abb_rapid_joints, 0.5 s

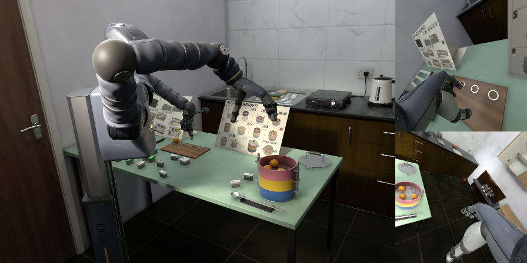R joints -6 130 26 121 105 -56 50, 463 -270 464, 0 0 -100, 100 0 0, 96, tips 15 -12 123, 21 106 124, 4 106 125, -13 107 122, -28 104 102. L joints 51 98 -89 113 45 -75 131, 291 599 106, 0 0 -100, 13 -99 0, 34, tips 15 -13 125, 15 -81 126, 7 -43 74, -10 -40 66, -22 -39 59. Torso joints 768. Base. Camera 246 -1203 764, 5 94 -33, 100 -7 -7
T_ROB_R: MoveAbsJ [-6.0,130.2,25.8,121.0,105.0,-55.8,50.0], vmax, fine, tool0;
T_ROB_R: g_MoveTo 96.0;
T_ROB_R: Set_thumb [15.0,-12.0,123.1];
T_ROB_R: Set_index [21.1,105.7,124.2];
T_ROB_R: Set_middle [4.0,106.3,125.3];
T_ROB_R: Set_ring [-12.5,106.7,121.6];
T_ROB_R: Set_little [-28.1,104.4,102.2];
T_ROB_L: MoveAbsJ [51.5,98.4,-88.8,113.3,45.1,-75.2,131.3], vmax, fine, tool0;
T_ROB_L: g_MoveTo 34.4;
T_ROB_L: Set_thumb [15.0,-12.6,124.8];
T_ROB_L: Set_index [14.7,-80.9,125.9];
T_ROB_L: Set_middle [6.6,-43.2,73.7];
T_ROB_L: Set_ring [-9.6,-40.3,66.1];
T_ROB_L: Set_little [-21.6,-39.2,59.5];
Set_torso [768.4];
Set_base [0.0,0.0,0.0];

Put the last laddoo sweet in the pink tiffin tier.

T_ROB_R: MoveAbsJ [-6.1,130.2,25.7,121.1,104.8,-55.7,50.2], vmax, fine, tool0;
T_ROB_L: MoveAbsJ [53.9,100.1,-97.7,95.2,55.0,-66.4,132.2], vmax, fine, tool0;
T_ROB_L: g_MoveTo 34.7;
T_ROB_L: Set_thumb [15.1,-12.4,124.8];
T_ROB_L: Set_index [14.7,-81.1,125.9];
T_ROB_L: Set_middle [6.6,-43.3,73.8];
T_ROB_L: Set_ring [-9.7,-40.3,66.2];
T_ROB_L: Set_little [-21.4,-39.3,59.5];
Set_torso [769.8];
